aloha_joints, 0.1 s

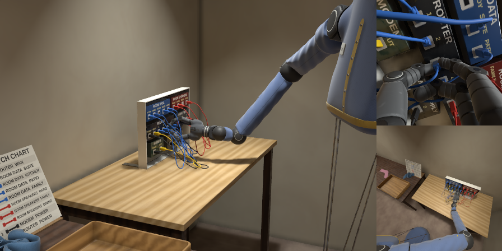R joints 14 68 -63 77 58 -17 101, 750 -841 988, 93 -37 6, -20 -36 91, 0, tips 0 -19 171, 15 5 172, -15 -25 119. Torso joints 922. Base. Camera 764 1570 1573, -4 -97 -23, -100 4 0
[0.237, 1.183, -1.103, 1.337, 1.021, -0.300, 1.757, 0.00, 0.000, -0.019, 0.171, 0.015, 0.005, 0.172, -0.015, -0.025, 0.119, 0.922, 0.000, 0.000, 0.000]

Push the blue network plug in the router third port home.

[0.248, 1.177, -1.096, 1.318, 1.013, -0.296, 1.760, 0.00, 0.000, 0.008, 0.157, 0.015, -0.022, 0.156, -0.015, -0.025, 0.118, 0.922, 0.000, 0.000, 0.000]
